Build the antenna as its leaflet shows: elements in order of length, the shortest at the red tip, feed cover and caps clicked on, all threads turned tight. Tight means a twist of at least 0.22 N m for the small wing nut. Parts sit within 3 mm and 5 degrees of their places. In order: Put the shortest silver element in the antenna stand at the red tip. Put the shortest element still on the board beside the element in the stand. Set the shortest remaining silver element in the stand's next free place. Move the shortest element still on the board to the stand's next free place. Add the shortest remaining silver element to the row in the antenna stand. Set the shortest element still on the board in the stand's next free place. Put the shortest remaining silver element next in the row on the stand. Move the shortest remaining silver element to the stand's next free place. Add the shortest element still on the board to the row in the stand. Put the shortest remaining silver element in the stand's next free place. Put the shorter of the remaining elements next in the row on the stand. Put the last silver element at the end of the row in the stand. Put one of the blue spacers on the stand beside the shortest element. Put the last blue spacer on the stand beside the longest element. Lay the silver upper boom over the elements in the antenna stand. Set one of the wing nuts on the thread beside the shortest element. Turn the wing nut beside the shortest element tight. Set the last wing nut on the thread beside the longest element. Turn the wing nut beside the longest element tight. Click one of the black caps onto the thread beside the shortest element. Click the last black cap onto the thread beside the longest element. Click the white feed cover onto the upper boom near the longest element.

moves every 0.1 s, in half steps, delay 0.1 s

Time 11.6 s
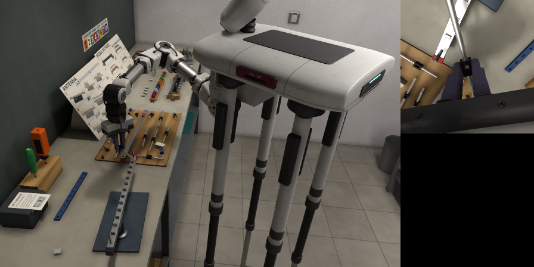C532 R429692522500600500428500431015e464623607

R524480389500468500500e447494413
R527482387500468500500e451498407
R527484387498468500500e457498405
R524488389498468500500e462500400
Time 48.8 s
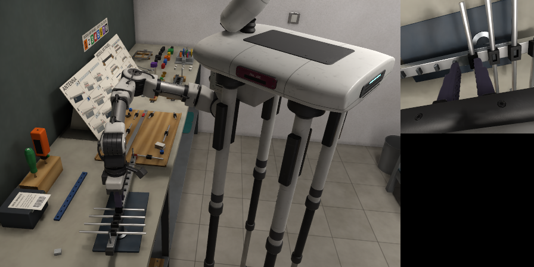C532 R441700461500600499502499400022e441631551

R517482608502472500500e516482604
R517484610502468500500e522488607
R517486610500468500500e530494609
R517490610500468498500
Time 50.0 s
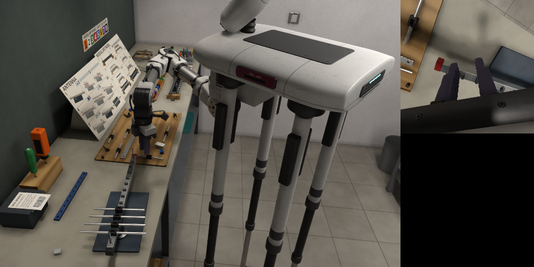C532 R453695528499600499561500421026e469634617

R517520608500468498500
R517522608500468500500
R517524608502468500500e626530560
R515524608502468500500
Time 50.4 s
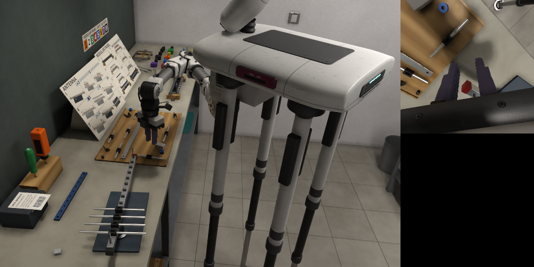C532 R457699551500600499578499437026e493642634

R515522608502466500500
R515522608502466500500
R517522608502468500500e620520512
R517522608502468500500e618518505
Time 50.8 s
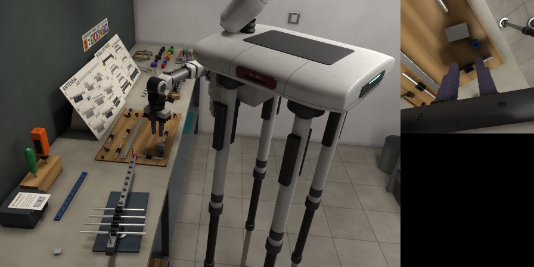C532 R461704573500600499590500457026e520649641

R517522608502468500500e607516497
R515522608502468500500e594514492
R515532600502472500500
R512546585500482500500
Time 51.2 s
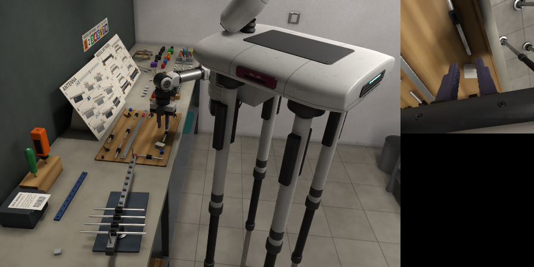C532 R465709596500600499598500478026e543652641

R508552559500490500500
R504546529
R502532509
R500516500502500500500
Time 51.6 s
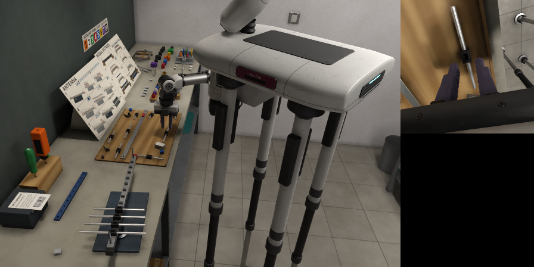C532 R467718609500600499599500487026e552658639

hold
hold
hold
R498512502
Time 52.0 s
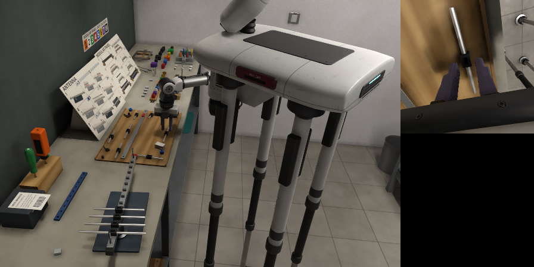C532 R467720609500600500599500487026e552659639

R497524503
R498530502
R498528500e496508499
R500518500
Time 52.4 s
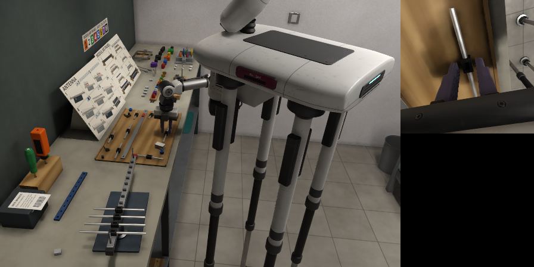C532 R466725609500600500599500487026e552661638

hold
hold
R500498500500500500474
hold
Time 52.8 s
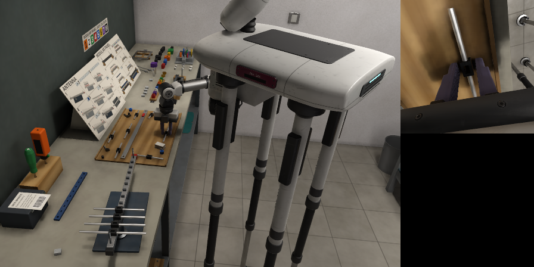C532 R467727609500600500599500487026e552661638

hold
hold
hold
hold
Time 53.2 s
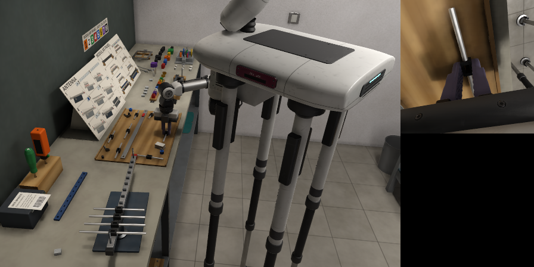C532 R467726609500600500599500487015e552661638

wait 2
R498482500
R497460493
R495436474500502500500
R494424452500506500500
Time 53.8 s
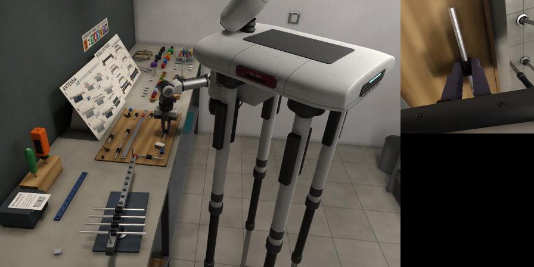C532 R466723609500600500599500487015e551660639

R489428426500516500500e445464510
R485440407500526498500
R483448398500532498500
R482452396498534500500e401464505
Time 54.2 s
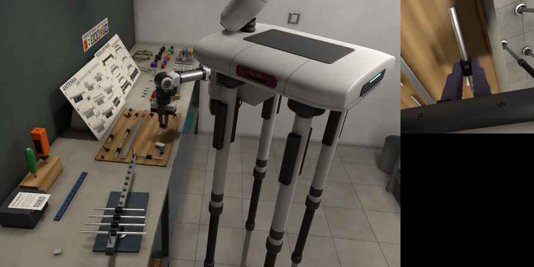C532 R464708595500600501597500476015e541653641

R484454394498536500500
R485458392498536500500
R483462392498536500500
R481470389498534500500e376452467
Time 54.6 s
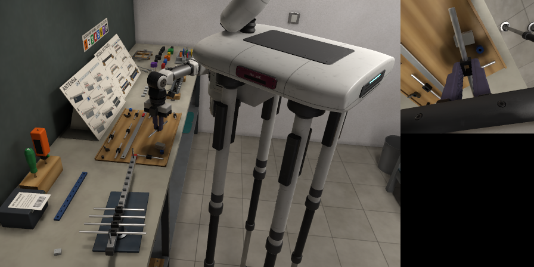C532 R460698573500600501588500453015e518645641

R480476387498534500500
R480480385498536500500
R482484386498536502500
R482490386500536502500
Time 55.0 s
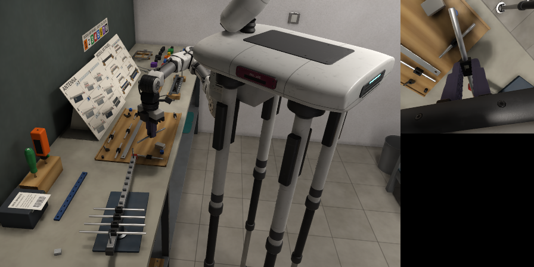C532 R455693549501600500574500433015e491635632

R482496386498536500500e394464412
R480498385498534500500e402466403
R480500385498534500500e412472397
R480502385500536500500e421476395
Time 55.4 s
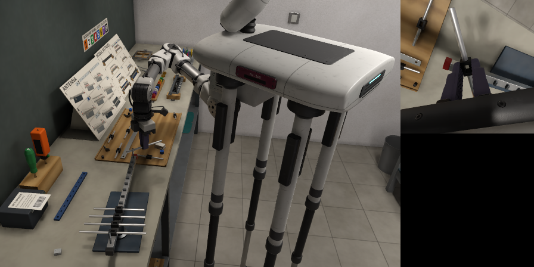C532 R451691526500600500555500416015e468627614

R480504385500536500500e430484391
R480504385498534502500e440488389
R482504386498534502500e450492389
R482504386498536500500e459494389
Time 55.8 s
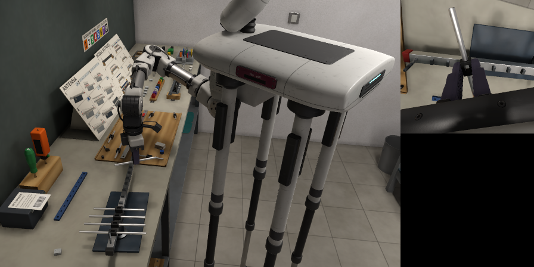C532 R447692502500600501532500405015e452623591

R480504385500536500500e465498386
R480506387500532500500e473502388
R482516396500524502500e479512397
R485526411498516502500e484522413
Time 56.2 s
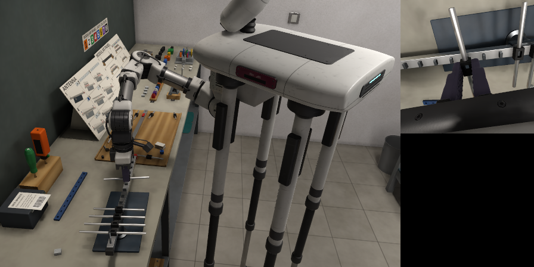C532 R442693478501600501508501400015e445623567

R490534443e490522445
R493536474e493520474
R497524495
hold
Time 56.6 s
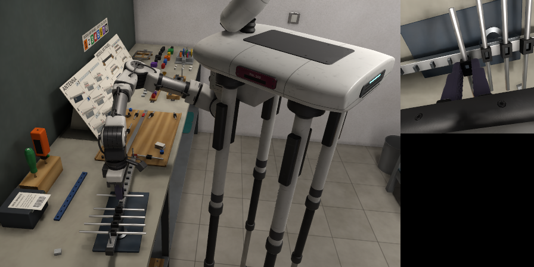C532 R440699465500600500501500400015e442627554

R500502502
hold
hold
hold
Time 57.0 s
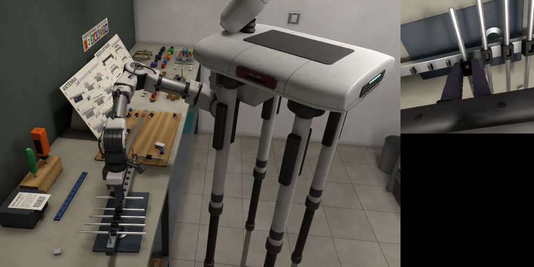C532 R440701465500600500501500400015e442627554

R500508500500502500500
R500516500
R500520500
R500518500
R500516500
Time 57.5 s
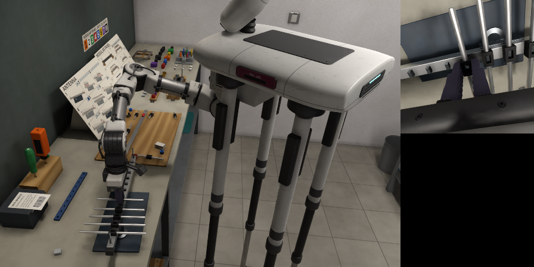C532 R440703465500600500500500400015e441629554

R500518502
R500512502500502500500
hold
hold
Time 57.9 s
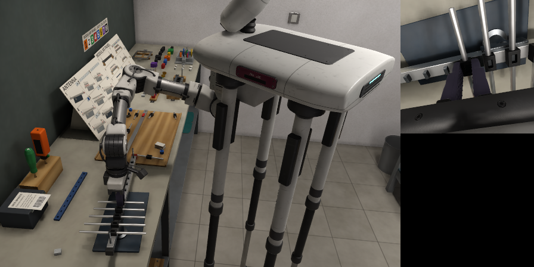C532 R440706465500600500500500400015e441630553

R498504500500500498510
R498504500500500498507
R498504500500500500500
hold
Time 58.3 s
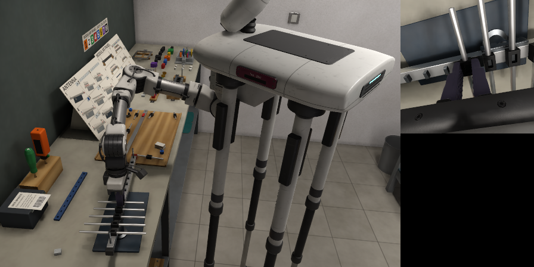C532 R440706465500600500500500400015e441631553

R502498500
R502482502
R498466510e506478511
R493462540500498500500e510470539
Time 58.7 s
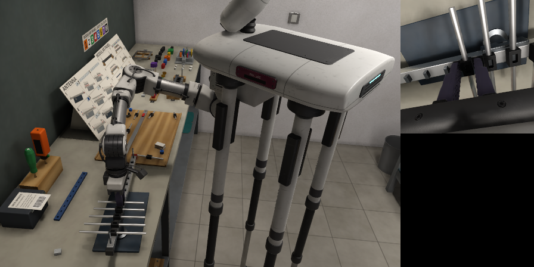C532 R440705465500600500500500400022e441630554

R489468571500494500504
R485482597500484500500
R481496606500472500500
R482504611502466500500e525502604
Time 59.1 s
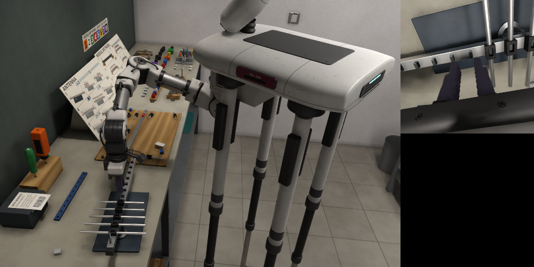C532 R438699478500600500505500400025e444626567

R482504611502464500500e532500605
R482502611500464500500e539502603
R482504611500464500500e544510600
R482504613502464500500e549512595
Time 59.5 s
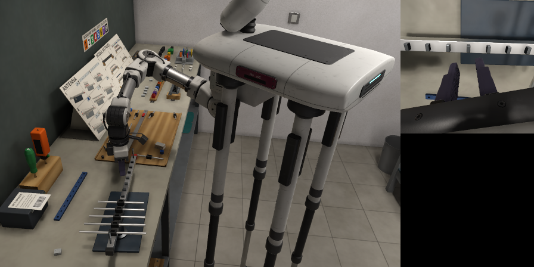C532 R435699501500600500530500405026e450627589

R482504613502464500500e556512592
R482504611502464500500e560514589
R482504611502464500500e563514579
R482506611500464498500e566514574
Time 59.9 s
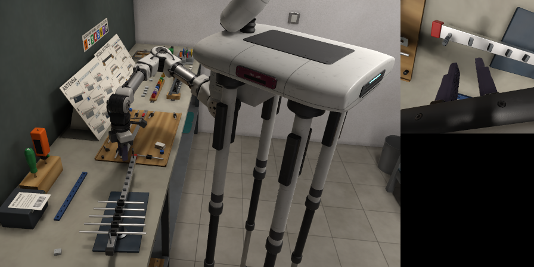C532 R432700524500600500553500415026e462629608

R482508611500464498500e569512568
R482510611502464500500
R482510611502464500500
R482512611502464500500
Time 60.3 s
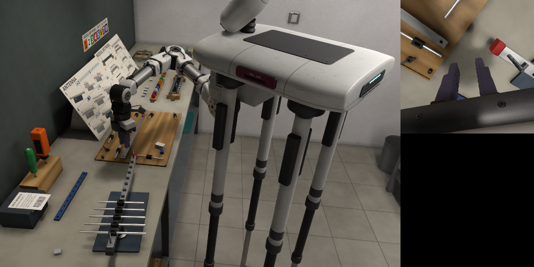C532 R428702547500600500573500432026e477633623

R480514610500464500500e564518543
R482518611500464500500e560518536
R482520611502464500500e555520530
R482522609502464502500e552518526
